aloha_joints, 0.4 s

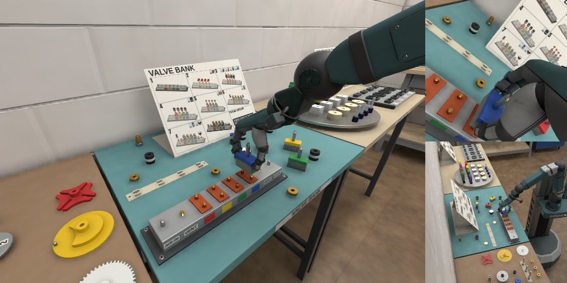R joints 82 3 117 23 7, 148 -491 93, 7 0 -100, 4 -100 0, 47, tips 16 15 125, 21 76 126, 4 77 125. Torso joints 472. Base. Camera 438 -197 360, -48 -74 -47, -83 55 -2
[1.431, 0.054, 2.035, 0.401, 0.120, 0.49, 0.016, 0.015, 0.125, 0.021, 0.076, 0.126, 0.004, 0.077, 0.125, 0.472, 0.000, 0.000, 0.000]

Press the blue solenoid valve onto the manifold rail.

[1.434, 0.068, 2.057, 0.365, 0.118, 0.34, 0.017, 0.028, 0.123, 0.020, 0.068, 0.124, 0.004, 0.072, 0.124, 0.472, 0.000, 0.000, 0.000]
